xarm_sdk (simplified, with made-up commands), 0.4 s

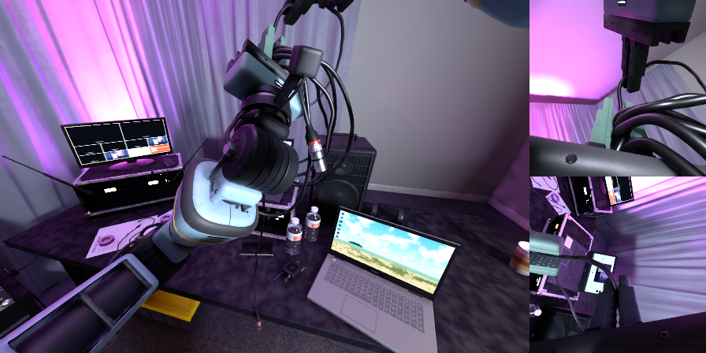R 548 82 809, 65 63 -42, 27 32 91, 5. L 490 99 759, 71 8 70, 58 -64 -51, 13. Head 14 26. Camera 138 23 697, 87 22 -44, 25 -97 0
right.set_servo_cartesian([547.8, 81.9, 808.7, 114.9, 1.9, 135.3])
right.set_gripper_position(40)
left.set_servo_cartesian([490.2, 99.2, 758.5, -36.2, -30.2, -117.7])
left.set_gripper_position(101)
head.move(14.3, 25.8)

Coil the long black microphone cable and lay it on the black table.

right.set_servo_cartesian([507.9, 72.3, 807.9, 115.0, 1.8, 135.4])
right.set_gripper_position(0)
left.set_servo_cartesian([488.9, 98.4, 759.2, -35.8, -30.6, -117.4])
left.set_gripper_position(474)
